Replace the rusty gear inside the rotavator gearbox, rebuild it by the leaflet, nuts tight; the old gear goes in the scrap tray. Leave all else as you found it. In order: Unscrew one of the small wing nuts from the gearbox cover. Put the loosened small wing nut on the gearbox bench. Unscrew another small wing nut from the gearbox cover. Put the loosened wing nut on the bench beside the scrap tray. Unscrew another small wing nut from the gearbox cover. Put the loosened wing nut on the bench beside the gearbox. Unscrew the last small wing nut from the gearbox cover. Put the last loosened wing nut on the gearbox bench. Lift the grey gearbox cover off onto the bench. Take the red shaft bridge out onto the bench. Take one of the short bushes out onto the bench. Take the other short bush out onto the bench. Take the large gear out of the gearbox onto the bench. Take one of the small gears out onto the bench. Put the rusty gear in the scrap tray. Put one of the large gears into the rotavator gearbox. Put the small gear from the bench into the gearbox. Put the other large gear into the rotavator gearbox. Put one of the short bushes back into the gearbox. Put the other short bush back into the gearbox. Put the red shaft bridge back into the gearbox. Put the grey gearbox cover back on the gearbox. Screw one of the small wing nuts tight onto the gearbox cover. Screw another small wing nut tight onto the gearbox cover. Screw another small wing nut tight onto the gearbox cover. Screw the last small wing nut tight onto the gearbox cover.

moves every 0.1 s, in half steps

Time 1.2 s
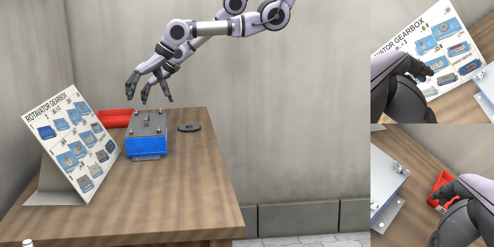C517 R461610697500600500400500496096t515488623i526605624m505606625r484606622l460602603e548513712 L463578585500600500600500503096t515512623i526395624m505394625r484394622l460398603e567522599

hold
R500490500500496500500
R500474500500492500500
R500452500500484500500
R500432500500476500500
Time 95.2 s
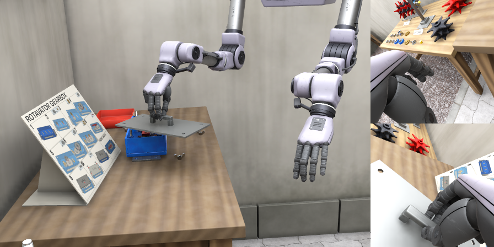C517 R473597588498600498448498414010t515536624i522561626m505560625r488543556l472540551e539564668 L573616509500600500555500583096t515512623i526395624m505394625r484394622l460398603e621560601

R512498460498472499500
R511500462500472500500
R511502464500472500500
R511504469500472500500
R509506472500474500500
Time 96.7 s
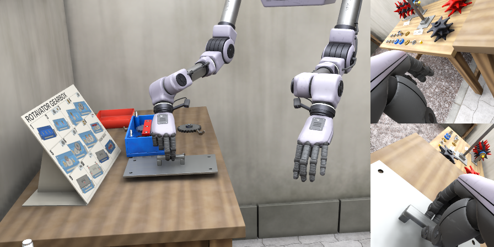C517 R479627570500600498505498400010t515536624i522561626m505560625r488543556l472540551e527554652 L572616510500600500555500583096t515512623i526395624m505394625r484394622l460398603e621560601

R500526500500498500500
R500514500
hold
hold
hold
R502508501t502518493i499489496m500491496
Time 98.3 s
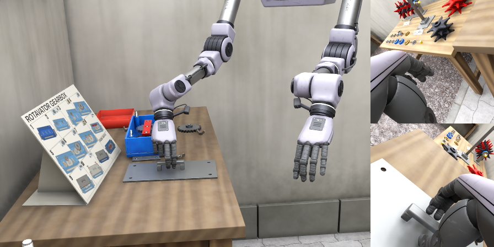C517 R479632570500600498506498400035t515523624i523573625m505572625r489540562l472539555e525553650 L572616509500600500555500583096t515512623i526395624m505394625r484394622l460398603e621560601

Rt500499500i500499500l500499504
Ri500499500l500499503
R500498500l500499502
Rr500500501
hold
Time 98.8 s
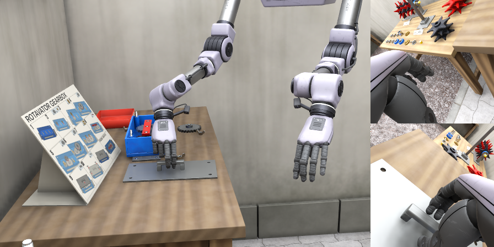C517 R479631570500600498506498400036t515522624i523572625m505572625r489540566l473538559e525553650 L572616509500600500555500583096t515512623i526395624m505394625r484394622l460398603e621560601

R500490500500502500500t500499500i500501500m500501500
R500472500
R494456513500512500500
R486446536501528498500
R478446564501546498500i500501500
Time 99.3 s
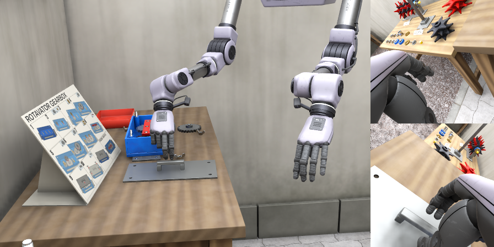C517 R478623574500600498495498400037t515521624i523573625m505573625r489540566l473538559e530557657 L572616509500600500555500583096t515512623i526395624m505394625r484394622l460398603e621560601

R469446585503564499500
R466448593503570499500
R470454583503560499500
R475464565503546499500
R481476545502532501500
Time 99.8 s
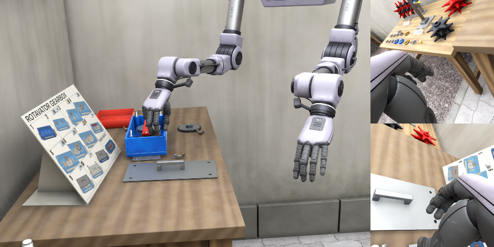C517 R470610595500600500445500416038t515521624i523574625m505573625r489540566l473538559e537565674 L572616509500600500555500583096t515512623i526395624m505394625r484394622l460398603e621560601

R489488524500518500500
R496494509
hold
hold
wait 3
R503502499
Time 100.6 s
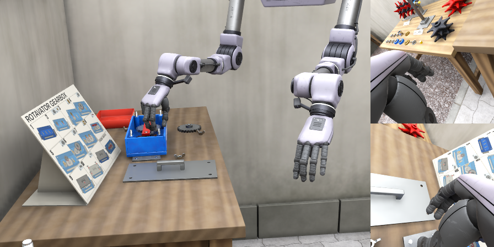C517 R469609598500600500439500421038t515521624i523574625m505573625r489540566l473538559e538565677 L572616509500600500555500583096t515512623i526395624m505394625r484394622l460398603e621560601

hold
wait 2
Rt500499500
Rt500496501i501504501m500496498
Rt499486502i501515502m500483488
Rt499476501i502524501m500472468
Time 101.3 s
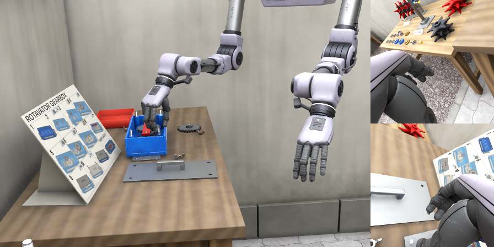C517 R469609598500600500439500421040t515518625i523576626m505571624r489540566l473538559e538565677 L572616509500600500555500583096t515512623i526395624m505394625r484394622l460398603e621560601

Rt500473498i502525498m500477459
Rt501481497m500489465
Rm500498481
Rm500499492
Ri500501500
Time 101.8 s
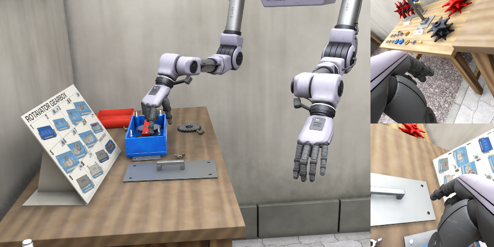C517 R469609598500600500439500421070t515489623i526604625m505544575r489540566l473538559e538565677 L572616509500600500555500583096t515512623i526395624m505394625r484394622l460398603e621560601

Rt500499500m500500499
hold
hold
R495502516500508500500t500502501i500498501
R488506530500516500500t500508502i499492502m500500499r500500499
R486510541502522501500t500502500i500499500m500499500r500501500
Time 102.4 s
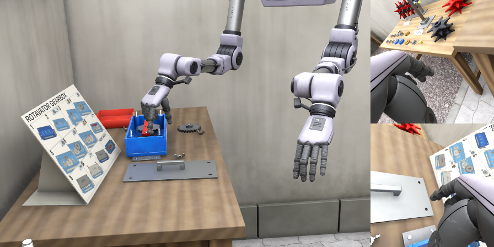C517 R468609601500600500434500424067t515490624i526601626m505544574r489540566l473538559e538566679 L572616509500600500555500583096t515512623i526395624m505394625r484394622l460398603e621560601

R484508542502524501500t500503501i500498500m500500501r500501500
R483508544500522500500t500504501i500498501m500500501r500500501
R483510544500522500500t500516503i499486503m500500498r500500498l500500498
R487510539500522500500t500503500i500497500m500500499r500499500l500500501
R490506530500522500500t500500499l500500501
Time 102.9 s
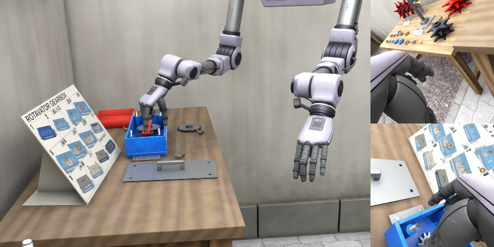C517 R464612612500600500420500440050t515502626i524591628m505543573r489540565l473538558e538566687 L572616510500600500555500583096t515512623i526395624m505394625r484394622l460398603e621560601

R490504522500520500500t500497498i501504498m500500501r500500501l500500501
R494504517500518500500t500501499i500499499
R495504516500518500500t500503500i500497500
R496504514502520501500t500505499i500496500
R496504514502520501500t500505498i500496500
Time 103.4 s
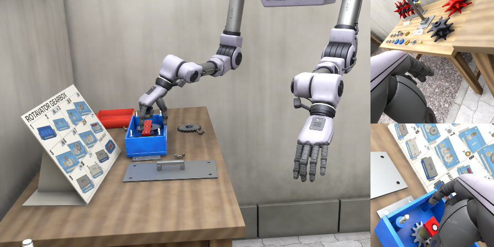C517 R462613617500600500411500455051t515502624i525593626m505543574r489540566l473538560e539566688 L572616509500600500555500583096t515512623i526395624m505394625r484394622l460398603e621560601

R494504513500518500500t500505496
R495504516500518500500t500504495i500496497
R495502516500518500500t500504493i500496495
R497502512500520500500t500504494i500495493
R495502511500518500500t500504493i500496493
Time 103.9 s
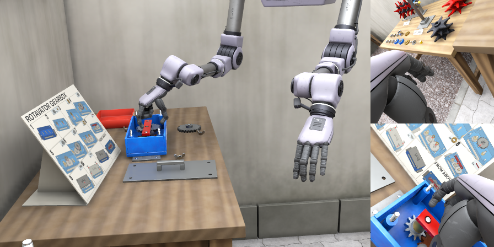C517 R461614621500600500404500471039t516510616i524585621m505543574r489540566l473538560e540566688 L572616509500600500555500583096t515512623i526395624m505394625r484394622l460398603e621560601

R494504513500518500500t500504495i500496493
R495504516500518500500t500504494i500496493
R496502514502520501500t500503496i500495494
R495502511502520501500t500504499i500495499m500500499r500500499
R495502511500518500500t500512497i499488497m500500497r500500497l500500498
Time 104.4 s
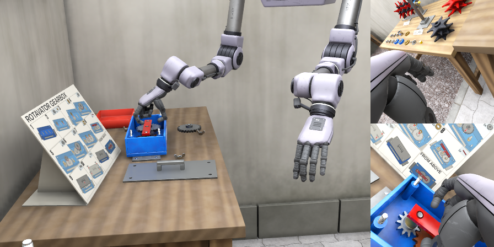C517 R459614624500600500401500489030t516516609i524577611m505543574r489540566l473538559e540566687 L572616509500600500555500583096t515512623i526395624m505394625r484394622l460398603e621560601

R493504515500518500500t500502499i500498498m500500501r500500501l500500501
R492504519500518500500t500501499i500500498m500500501r500500501l500500501
R491504525500516500500i500502500l500500501
R484510542501518498500
R480512556501522498500
